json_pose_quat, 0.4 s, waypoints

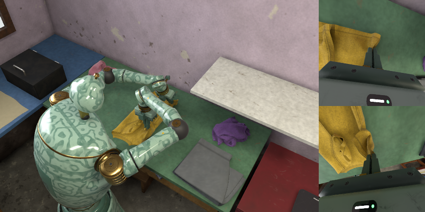R 440 -21 97, -5 -13 -99, 30 -95 11, 3. L 688 73 56, 40 -8 -91, 23 -96 18, 2. Base. Camera -134 -846 1296, 43 54 -72, 78 -63 0
{"right": {"position": [0.440, -0.021, 0.097], "rotation": [0.061, 0.986, 0.150, -0.034], "gripper": 0.003}, "left": {"position": [0.688, 0.073, 0.056], "rotation": [0.067, 0.969, 0.130, 0.198], "gripper": 0.002}, "base": [0.000, 0.000, 0.000]}

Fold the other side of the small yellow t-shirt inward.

{"right": {"position": [0.428, 0.011, 0.101], "rotation": [0.078, 0.985, 0.152, -0.033], "gripper": 0.005}, "left": {"position": [0.684, 0.090, 0.057], "rotation": [0.104, 0.967, 0.124, 0.199], "gripper": 0.000}}
